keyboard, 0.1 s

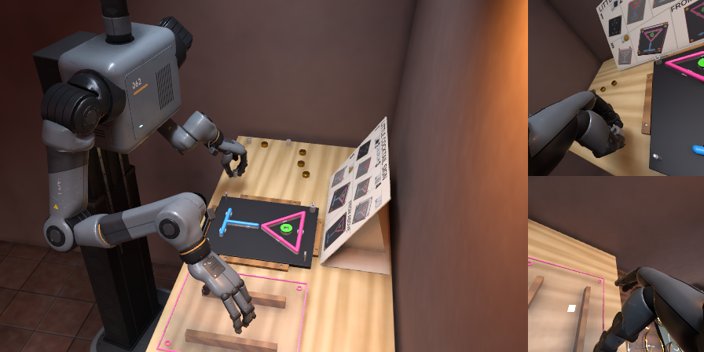R -70 836 676, 1 100 1, 80 0 -60, 96, tips 17 -13 122, 29 106 123, 6 107 125, -18 107 121. L -84 918 1275, 0 100 0, -87 0 -49, 9, tips 16 -33 123, 25 -60 125, 6 -57 124, -13 -42 57. Base. Camera 1006, 1 59 81, 100 -1 0

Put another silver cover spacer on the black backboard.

L> a7 f3 s13 e3 x9
